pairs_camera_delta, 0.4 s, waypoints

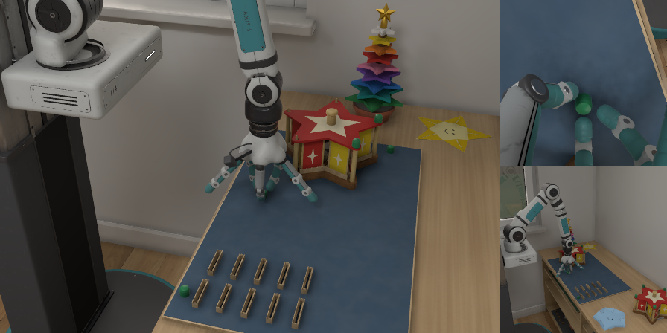R 28 51 1337, 0 84 54, 15 -54 83, 28, tips 0 -22 147, 113 -36 129, 13 18 146, -13 18 147, -113 -37 129. Base. Camera 1561, 0 -84 -54

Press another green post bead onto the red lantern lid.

position x=+0 y=+4 z=+3 rotation rx=-0.1 ry=+0.1 rz=-0.1 grip=-1 thumb thumb_x=+0 thumb_y=+0 thumb_z=+0 index index_x=+0 index_y=+0 index_z=+0 middle middle_x=+0 middle_y=+0 middle_z=+0 ring ring_x=+0 ring_y=+0 ring_z=+0 little little_x=+1 little_y=+0 little_z=+0
